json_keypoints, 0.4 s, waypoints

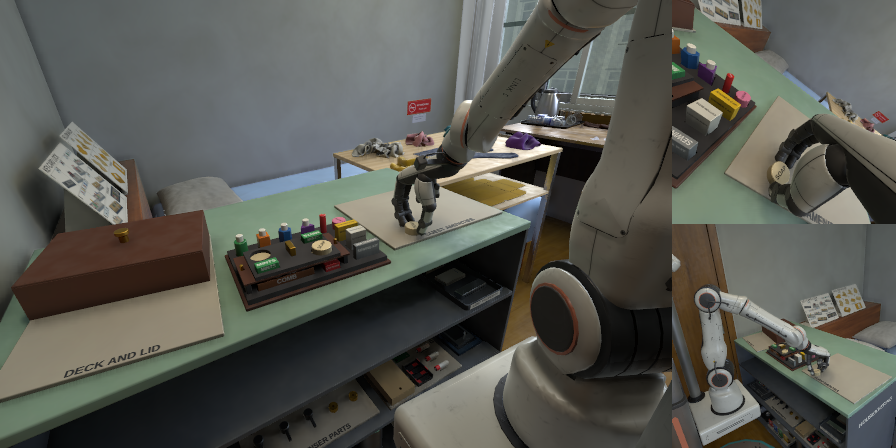R 538 -126 34, 2 -1 -100, 100 -1 2, 35, tips 21 39 177, 34 95 178, 9 95 177, -14 57 87, -30 57 79. Base. Camera -72 372 419, 81 -38 -44, -44 -90 -5
{"arm": {"points": [535.2, -124.9, 154.1, 510.6, -125.5, 33.5, 565.6, -125.9, 34.8], "thumb": [21.4, 38.9, 176.5], "index": [34.0, 95.2, 177.9], "middle": [8.9, 95.2, 177.4], "ring": [-13.5, 57.0, 87.5], "little": [-29.5, 56.8, 78.5]}, "base": [0.0, 0.0, 0.000]}

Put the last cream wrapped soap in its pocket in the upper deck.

{"arm": {"points": [536.6, -104.1, 206.1, 519.1, -105.1, 85.7, 559.1, -103.7, 86.5], "thumb": [22.4, 48.5, 174.4], "index": [32.9, 90.2, 176.9], "middle": [8.9, 91.2, 176.4], "ring": [-14.3, 58.3, 81.2], "little": [-29.5, 57.4, 74.7]}, "base": [0.0, 0.1, 0.000]}
